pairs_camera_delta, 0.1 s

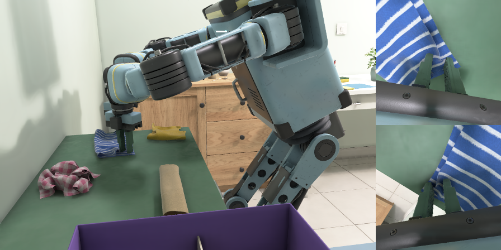R -254 23 1234, 4 96 28, -51 26 -82, 17. L -200 76 1047, 3 96 28, 86 12 -49, 20. Base. Camera 1153, -4 -96 -28

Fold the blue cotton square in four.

R: position x=+3 y=+0 z=+4 rotation rx=+0.1 ry=+0.0 rz=-0.1 grip=+8 | L: position x=+5 y=+1 z=-2 grip=+9 | base forward=+0 left=+0 turn_left=+0.0
